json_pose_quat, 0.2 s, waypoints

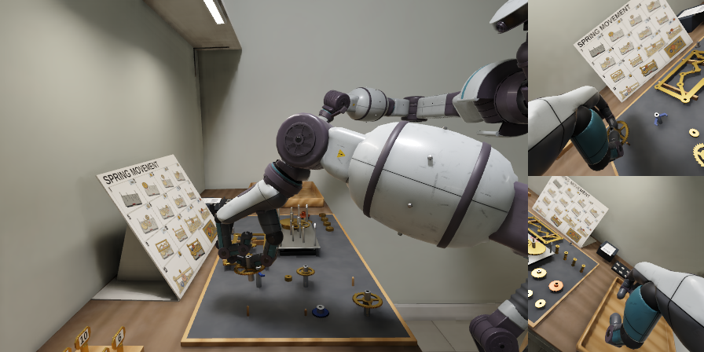R 639 -470 214, 0 -1 -100, 100 9 0, 19, tips 24 31 133, 25 86 135, 9 54 93. L 843 309 103, 0 1 -100, -97 24 0, 0, tips 24 -44 133, 27 -68 136, 9 -54 84. Base. Camera 794 851 357, 3 -99 -16, -100 -2 -3
{"right": {"position": [0.639, -0.470, 0.214], "rotation": [0.001, 0.674, 0.739, -0.003], "gripper": 0.019, "thumb": [0.024, 0.031, 0.133], "index": [0.025, 0.086, 0.135], "middle": [0.009, 0.054, 0.093]}, "left": {"position": [0.843, 0.309, 0.103], "rotation": [0.001, -0.618, 0.786, 0.003], "gripper": 0.000, "thumb": [0.024, -0.044, 0.133], "index": [0.027, -0.068, 0.136], "middle": [0.009, -0.054, 0.084]}, "base": [0.000, 0.000, 0.000]}

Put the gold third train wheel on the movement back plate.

{"right": {"position": [0.639, -0.471, 0.214], "rotation": [0.001, 0.674, 0.739, -0.002], "thumb": [0.024, 0.029, 0.133]}, "left": {"position": [0.834, 0.273, 0.132], "rotation": [0.001, -0.610, 0.793, 0.002], "thumb": [0.025, -0.053, 0.129], "index": [0.029, -0.057, 0.130], "middle": [0.009, -0.054, 0.081]}}
